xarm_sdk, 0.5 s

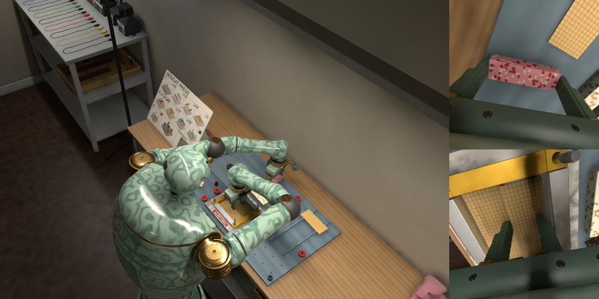R 399 40 912, 5 0 -100, 100 -1 5, 36. L 633 60 898, -1 0 -100, -97 -25 1, 97. Base. Camera -317 -775 2354, 43 55 -71, 80 -59 2
right.set_servo_cartesian([398.6, 40.2, 912.0, 177.4, 0.0, 89.7])
right.set_gripper_position(278)
left.set_servo_cartesian([632.9, 59.9, 897.9, 179.7, 0.2, -75.4])
left.set_gripper_position(749)
base.move(0.0, 0.0, 0.0)

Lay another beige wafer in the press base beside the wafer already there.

right.set_servo_cartesian([404.6, 40.5, 912.3, 177.4, 0.0, 89.7])
left.set_servo_cartesian([633.0, 59.9, 897.3, 179.7, 0.2, -75.3])
left.set_gripper_position(736)
base.move(0.0, 0.1, 0.0)
